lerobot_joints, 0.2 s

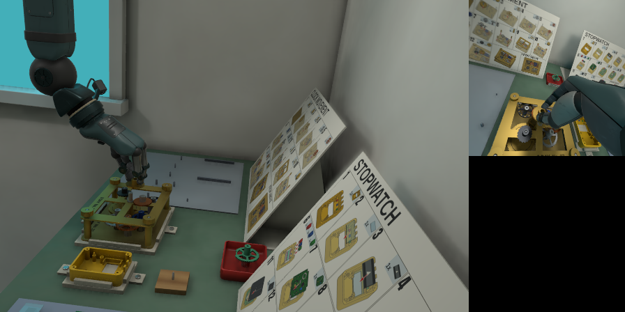R joints 33 52 127 -40 30, 472 -231 909, 27 18 -94, 56 -83 0, 2, tips 15 35 124, 16 59 126, 7 45 63. Torso joints 792. Base. Camera 257 -950 1230, 49 80 -33, 87 -49 10
{"j1.pos": 32.8, "j2.pos": 52.3, "j3.pos": 126.8, "j4.pos": -40.3, "j5.pos": 29.8, "grip.pos": 3, "thumb_x.pos": 14.9, "thumb_y.pos": 34.7, "thumb_z.pos": 124.4, "index_x.pos": 15.6, "index_y.pos": 59.0, "index_z.pos": 125.7, "middle_x.pos": 6.5, "middle_y.pos": 45.4, "middle_z.pos": 63.2, "t1.pos": 792.1, "forward.pos": 0.0, "left.pos": 0.0, "turn_left.pos": 0.0}

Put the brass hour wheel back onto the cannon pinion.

{"j1.pos": 33.9, "j2.pos": 53.5, "j3.pos": 127.3, "j4.pos": -41.9, "j5.pos": 29.7, "grip.pos": 0, "thumb_x.pos": 15.8, "thumb_y.pos": 43.0, "thumb_z.pos": 122.1, "index_x.pos": 16.5, "index_y.pos": 51.8, "index_z.pos": 123.0, "middle_x.pos": 6.5, "middle_y.pos": 45.3, "middle_z.pos": 63.0, "t1.pos": 792.1, "forward.pos": -0.1, "left.pos": 0.0, "turn_left.pos": 0.0}
